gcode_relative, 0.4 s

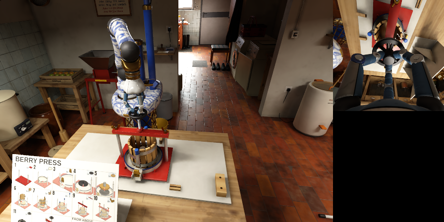R 514 209 1131, 2 0 -100, 94 -34 2, 20, tips 0 -18 144, 16 10 145, -14 9 145. Base. Camera 1189 451 1545, -84 -14 -52, -14 99 -3

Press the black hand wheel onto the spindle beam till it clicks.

G91 G1 X0.4 Y-0.2 Z15.4 A0.0 B0.0 C0.0 S27.5
